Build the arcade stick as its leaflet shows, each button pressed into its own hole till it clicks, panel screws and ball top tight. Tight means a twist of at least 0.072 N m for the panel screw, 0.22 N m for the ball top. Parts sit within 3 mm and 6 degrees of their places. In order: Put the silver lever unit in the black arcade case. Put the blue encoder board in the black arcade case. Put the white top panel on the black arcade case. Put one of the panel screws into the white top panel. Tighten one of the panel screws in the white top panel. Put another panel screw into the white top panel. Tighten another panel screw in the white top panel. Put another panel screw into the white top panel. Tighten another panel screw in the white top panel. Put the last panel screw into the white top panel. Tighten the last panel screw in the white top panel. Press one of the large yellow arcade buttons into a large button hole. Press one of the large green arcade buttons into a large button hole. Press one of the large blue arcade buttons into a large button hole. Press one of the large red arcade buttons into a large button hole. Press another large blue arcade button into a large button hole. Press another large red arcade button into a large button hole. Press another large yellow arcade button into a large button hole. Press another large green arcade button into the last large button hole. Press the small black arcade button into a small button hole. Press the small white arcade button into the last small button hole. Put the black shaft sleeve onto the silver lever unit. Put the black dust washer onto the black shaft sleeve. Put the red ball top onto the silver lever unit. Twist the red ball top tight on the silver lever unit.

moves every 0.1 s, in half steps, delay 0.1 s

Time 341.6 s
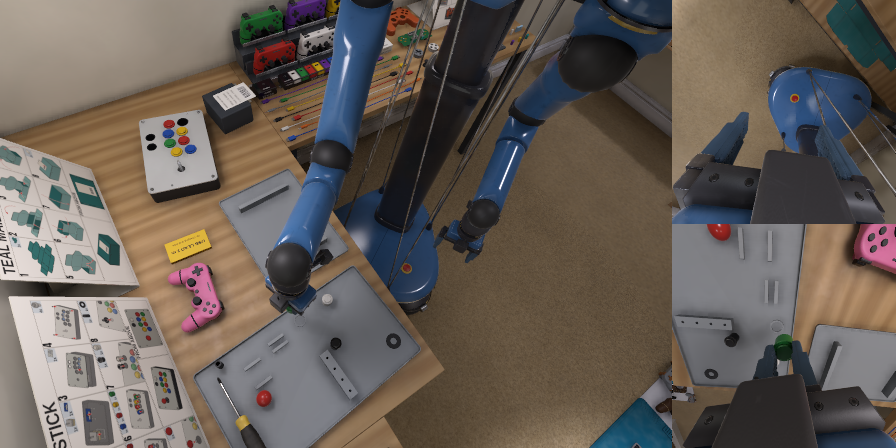C561 R495706306500600500421500561024e514669381 L613756365500600500411500545094e648673433

hold
hold
hold
hold
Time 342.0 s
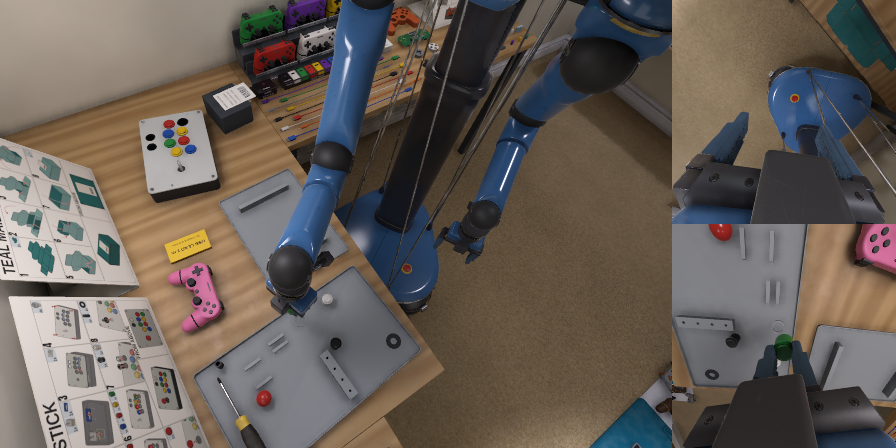C561 R495706306500600500421500561024e514669380 L613756365500600500411500545094e648673433

hold
hold
R498500501
R485498510
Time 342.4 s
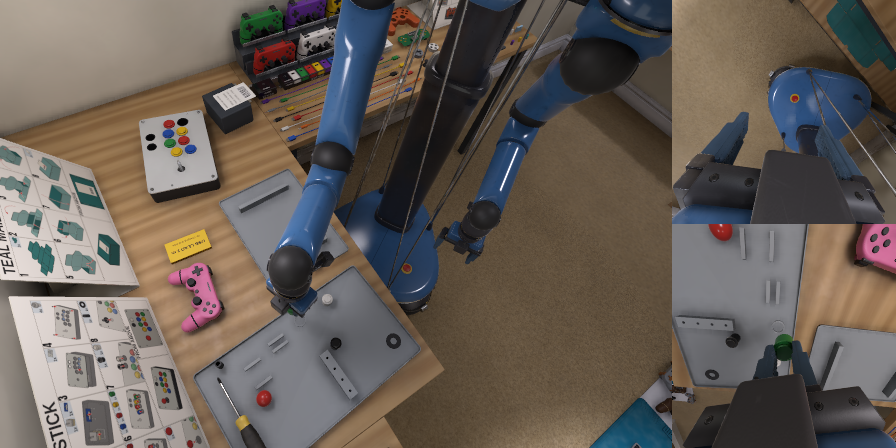C561 R495707306499600500421500561024e514669381 L613756364500600500411500545094e648673433

R464498520
R436500533
R411502546500498500500
R398500552
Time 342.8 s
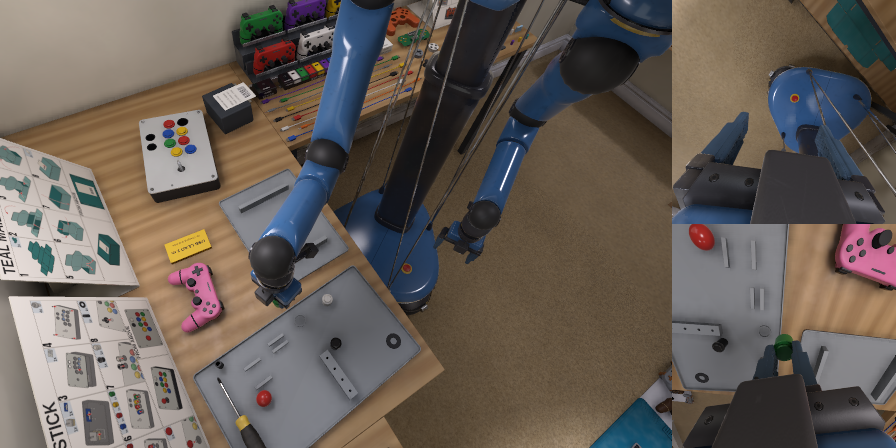C561 R484706311500600500421500561024e511670383 L613756364500600500411500545094e648673433

R393498554500498500500
R393500556
R397500561501498502500
R401500565
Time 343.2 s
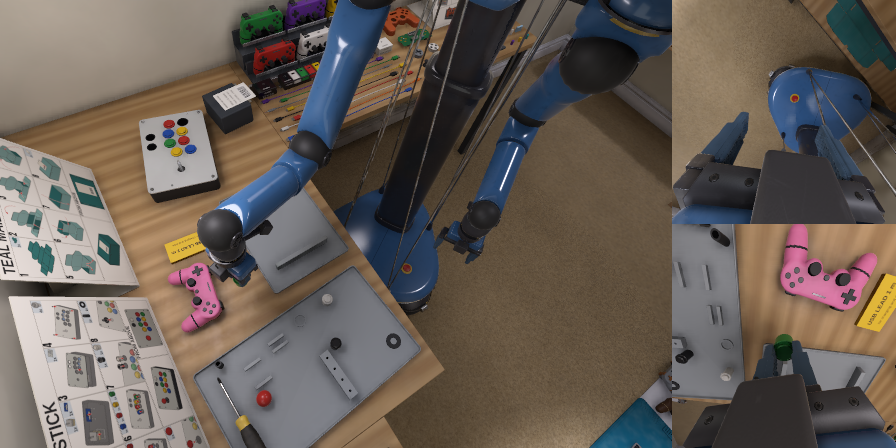C561 R461707324500600499420500560024e501671389 L613756364500600500411500545094e648673433

R403498571
R407498576500498500500
R410500579
R415500585
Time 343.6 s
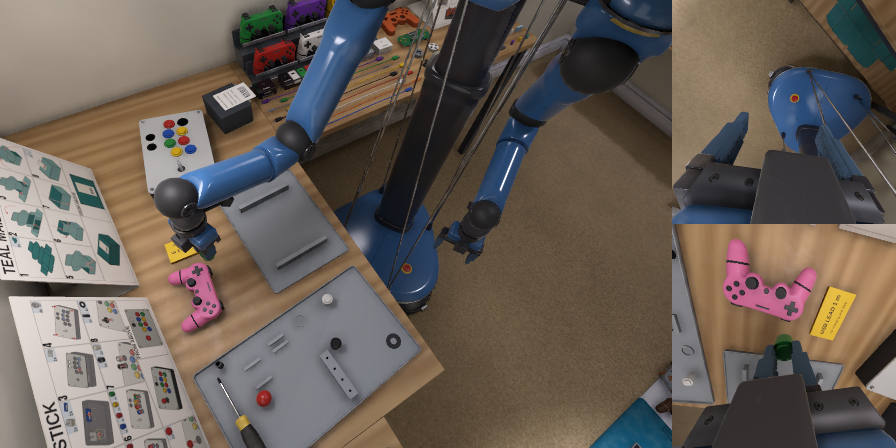C561 R440706340500600500419501559024e492671395 L613756364500600500411500545094e648673433

R422500590
R427500593501498502500
R429498596
R435498600
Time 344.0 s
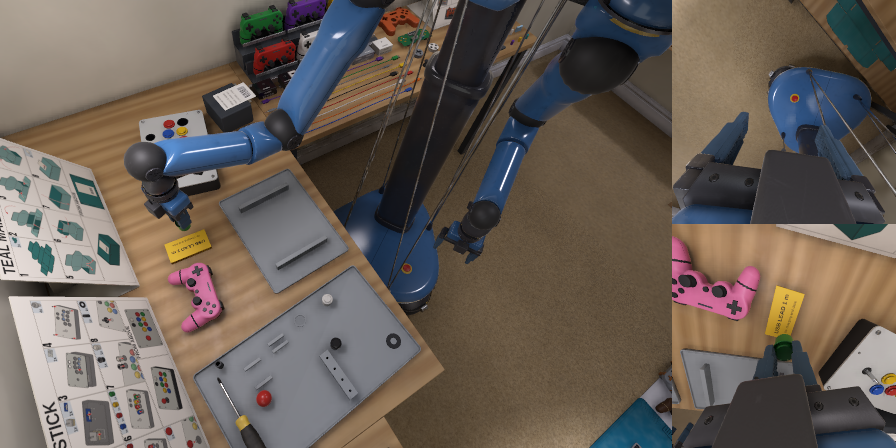C561 R422707360500600500418500558024e485671403 L613756364500600500411500545094e648673433

R439500604
R443500606500498500500
R450500608
R454498610
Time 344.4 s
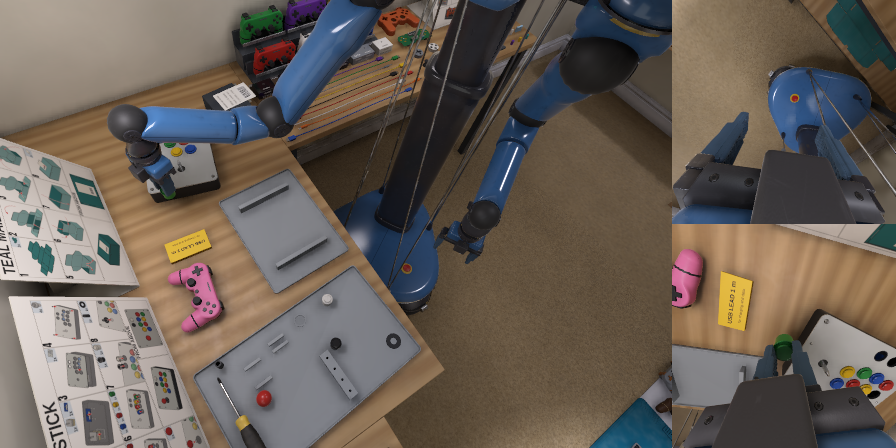C561 R409706383500600499418501557024e479671413 L613756364500600500411500545094e648673433

R459498613
R466498615501498502500
R473500617
R480500619
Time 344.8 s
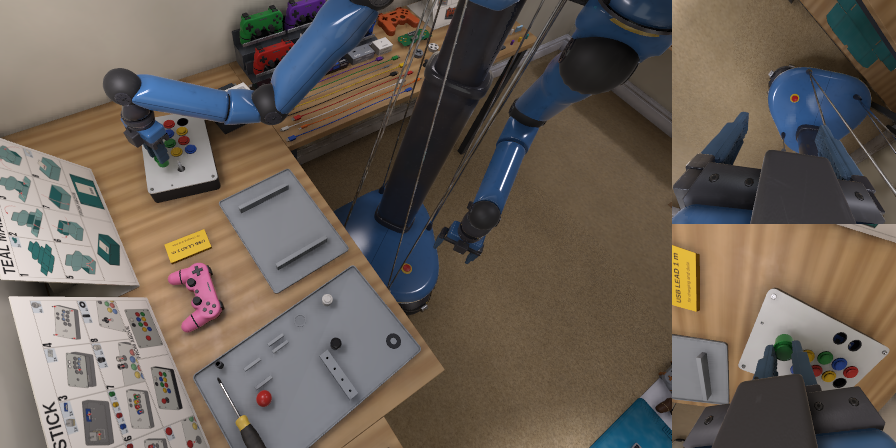C561 R400706408500600499417500556024e475671423 L613756364500600500411500545094e648673433

R484500618
R490500618502498499500
R497498620
R503498618501498502500
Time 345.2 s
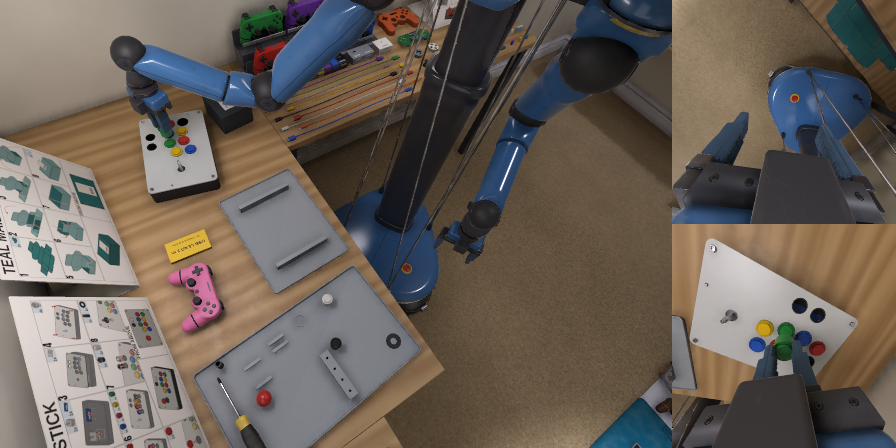C561 R397707435500600500417501555024e474671434 L613756364500600500411500545094e648673433

R509504607501498502500
R518524568
R522542523
R516546500
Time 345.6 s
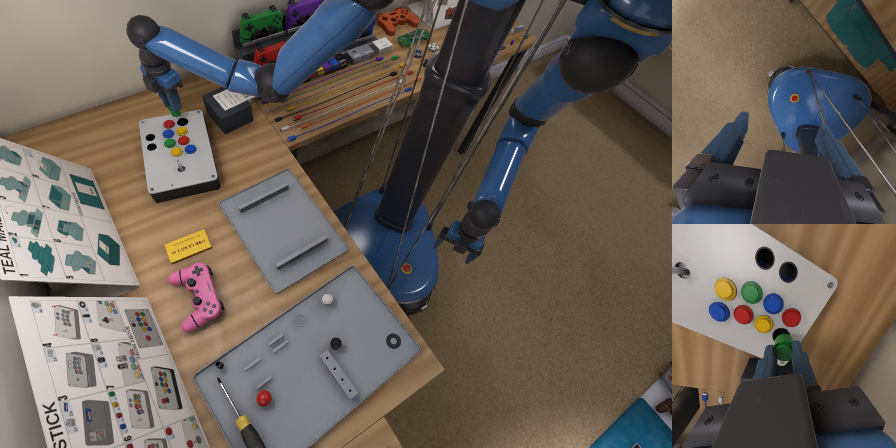C561 R400710454500600500416500555024e476672443 L613756365500600500411500545094e648673433

R506538498
R500522500
hold
R500500500
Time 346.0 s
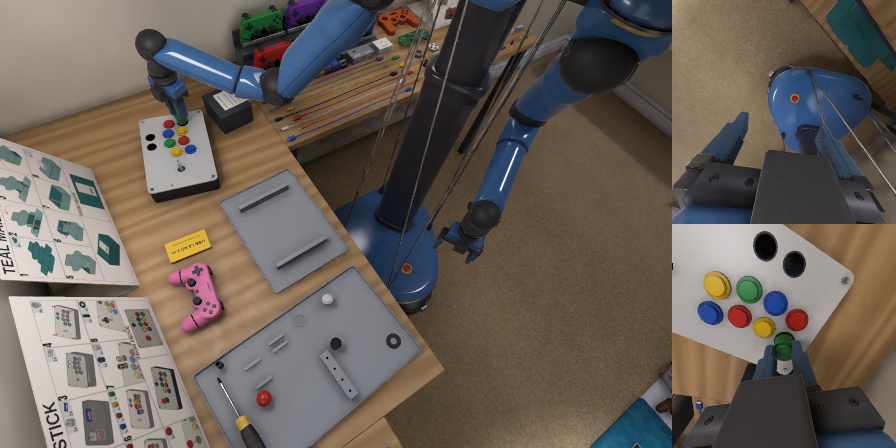C561 R401717453500600500416500555024e479674443 L613756364500600500411500545094e648673433

hold
hold
hold
R500500500
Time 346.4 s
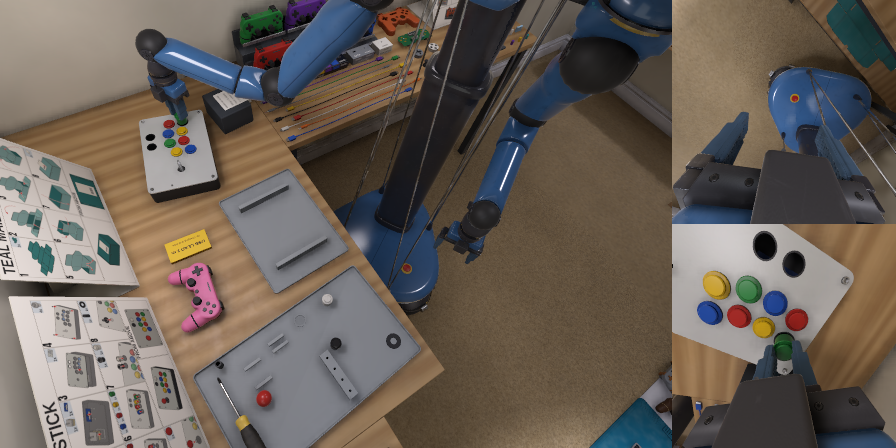C561 R401717453500600500416500555024e479674443 L613756364500600500411500545094e648673433

R501504502
R501510502
R502518499
R502522499
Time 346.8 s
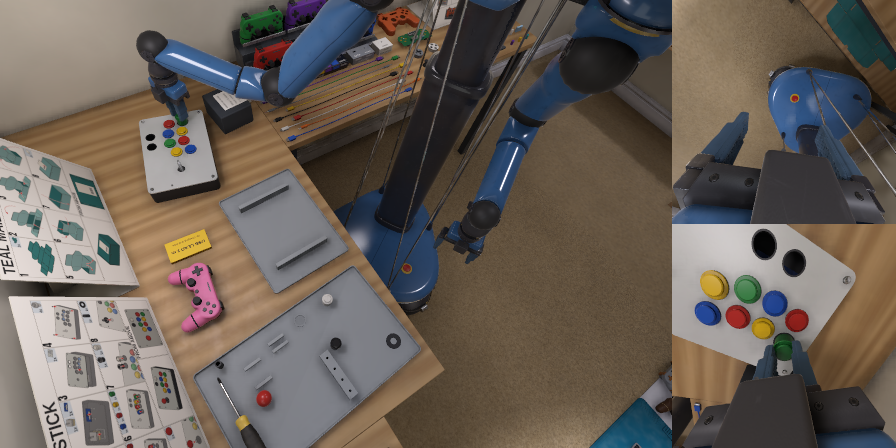C561 R401719454500600500416500555024e479675443 L613756365500600500411500545094e648673433

R500524500
R500524500
R500520500
R500514500
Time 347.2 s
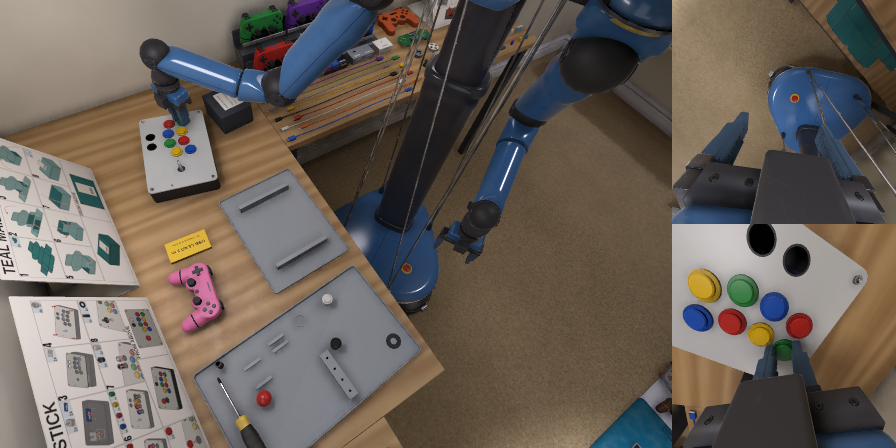C561 R401723454500600500416500555024e480675443 L613756364500600500411500545094e648673433

R502514499
R502512499
R502504499
R502494499
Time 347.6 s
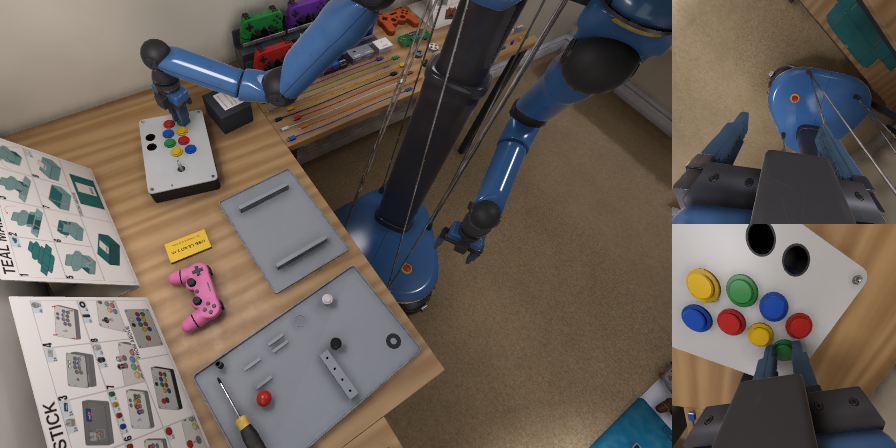C561 R401724454499600500416499555024e480675443 L613756364500600500411500545094e648673433

R502492499
hold
hold
R502492499499500498510
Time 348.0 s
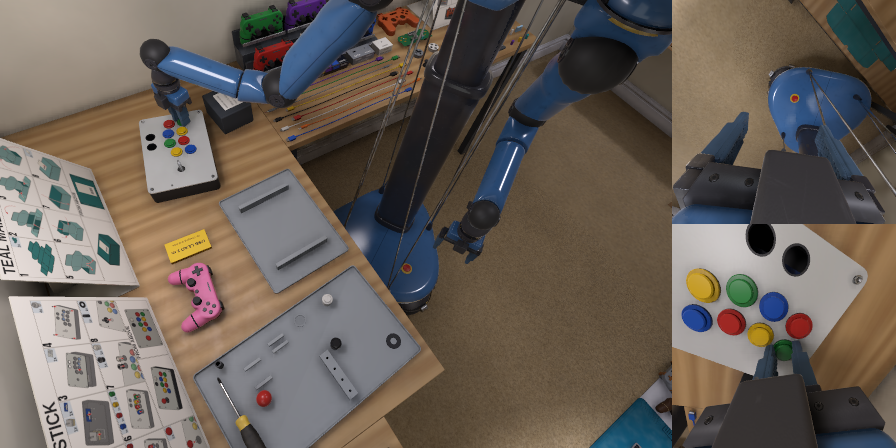C561 R401724454500600500416500555024e480675442 L613756365500600500411500545094e648673433

R502492499499500498506
hold
hold
R500496500
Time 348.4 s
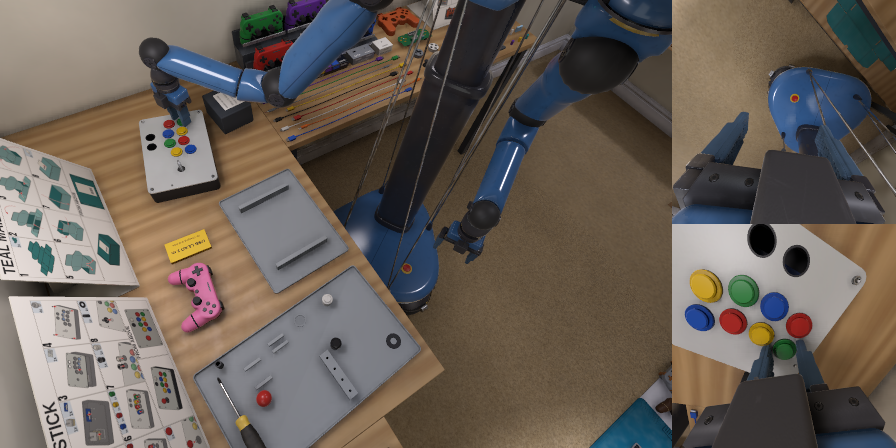C561 R401723453500600500416500555034e480675443 L613756365500600500411500545094e648673433

R498484501
R502470496500500500494
R511460473
R523458444
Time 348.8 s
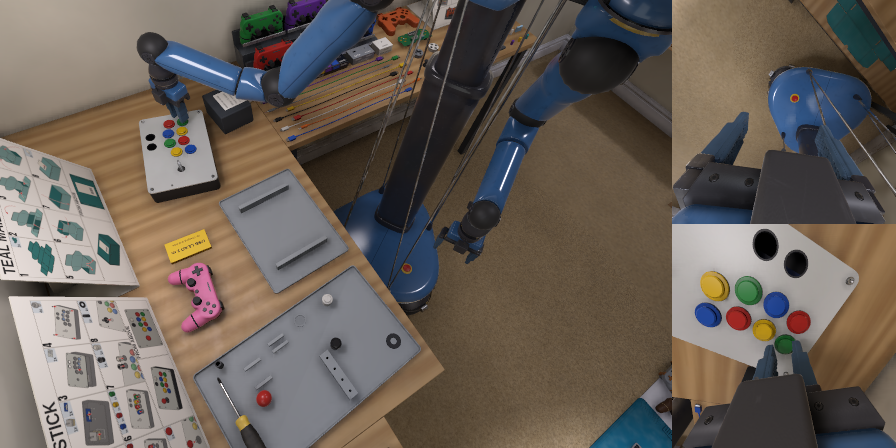C561 R402718452500600500416500555024e480675442 L613756365500600500411500545094e648673433

R529472413
R528490390
R523500381
R514502381
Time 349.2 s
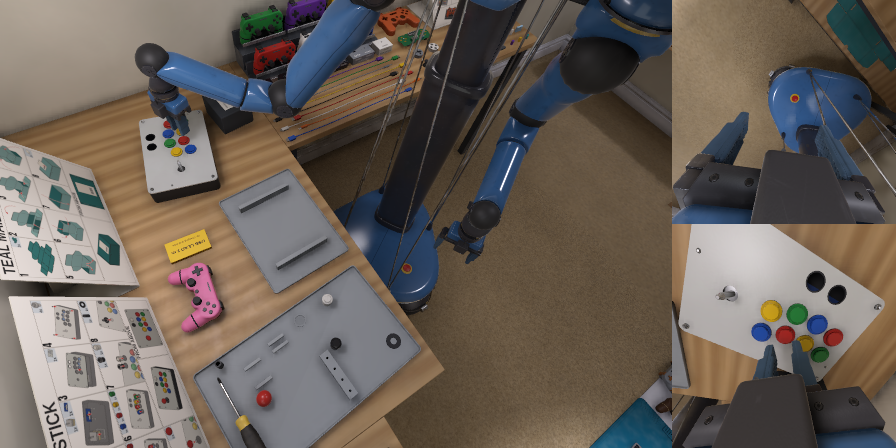C561 R408713432500600500416500555024e484677436 L613756364500600500411500545094e648673433

R514502381
R520500381
R528498382
R534498385
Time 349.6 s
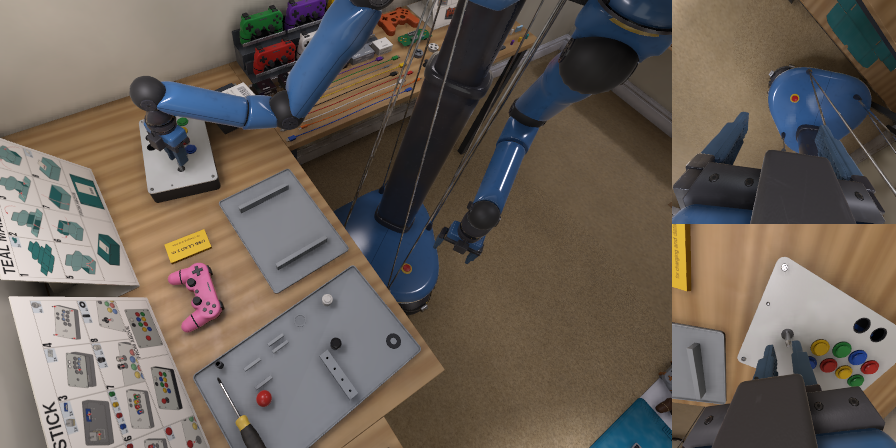C561 R412713406500600500416500555024e485678426 L613756364500600500411500545094e648673433

R541500387
R545500389
R551500394
R558500396
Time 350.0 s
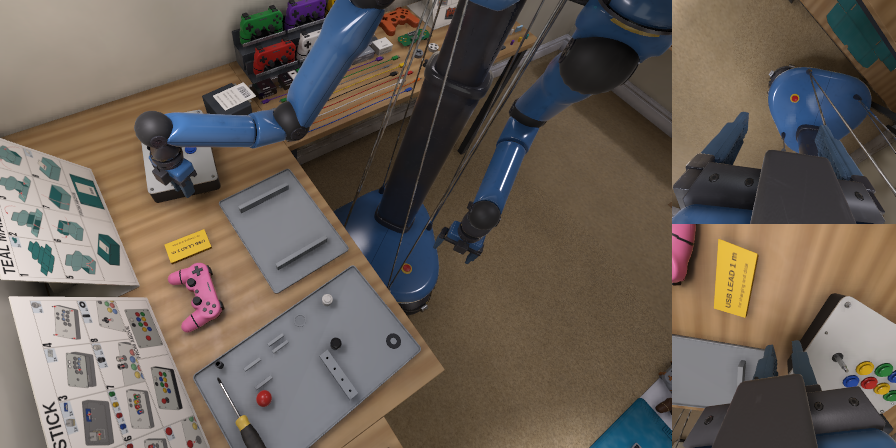C561 R421713381500600500416500555024e489678417 L613756364500600500411500545094e648673433

R567500399
R571498404
R576498407
R580500412
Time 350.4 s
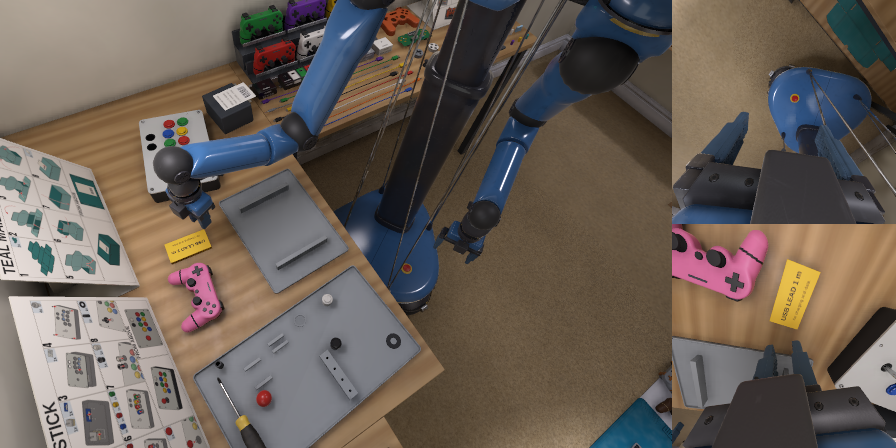C561 R436713358500600500416500555024e494678408 L613756364500600500411500545094e648673433

R584500416
R589500419
R593500424
R595498430
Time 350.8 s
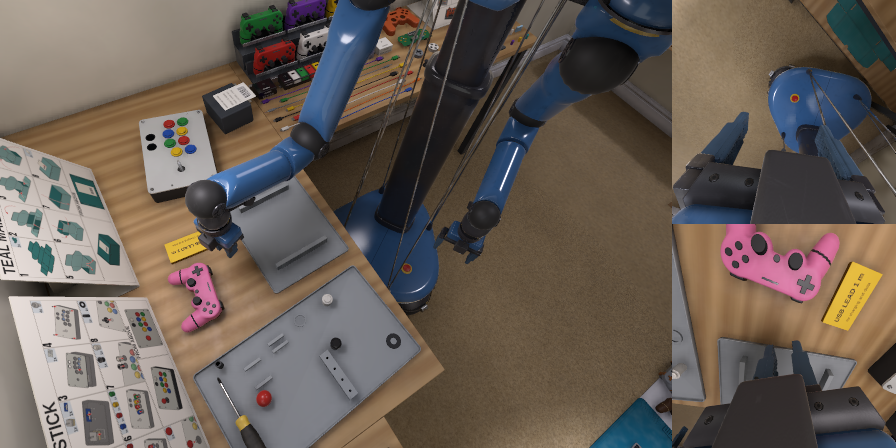C561 R455713340500600500416500555024e501678402 L613756364500600500411500545094e648673433

R600498436
R604500441500498500500
R608500448
R611500451
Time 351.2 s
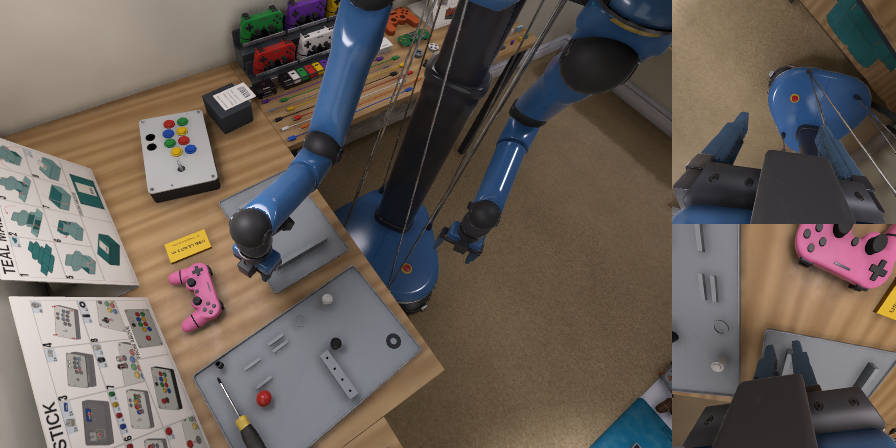C561 R478713326499600500416499554024e509678396 L613756364500600500411500545094e648673433

R608500451499500498500
R605498445
R594498431
R582500415
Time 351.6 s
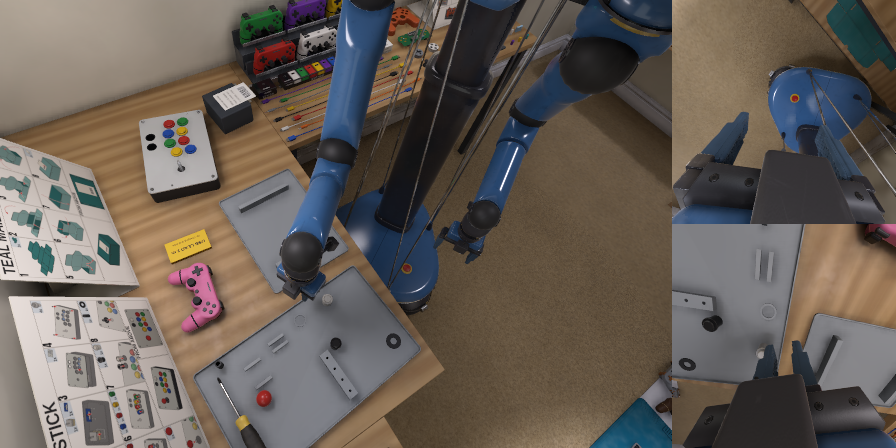C561 R502713314499600500416499554024e517677391 L613756365500600500411500545094e648673433

R576502407
R569506408
R553528426
R534550450
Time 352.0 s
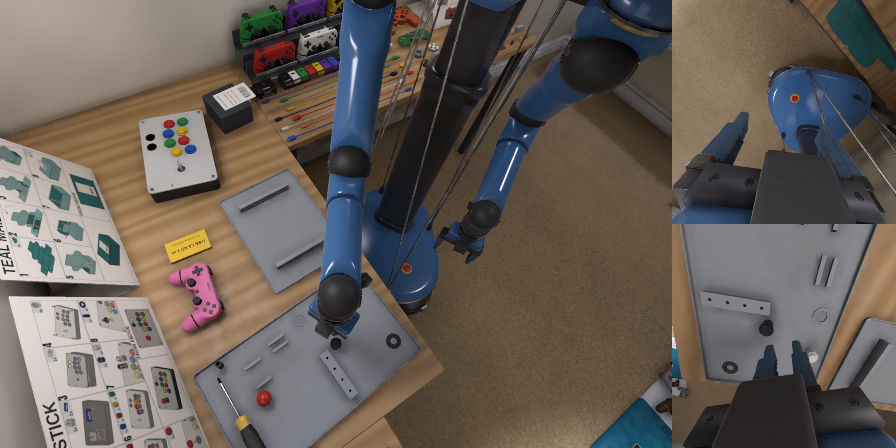C561 R518715295500600501416499554024e523666375 L613756364500600500411500545094e648673433

R516552476
R502542493
R497524500
hold
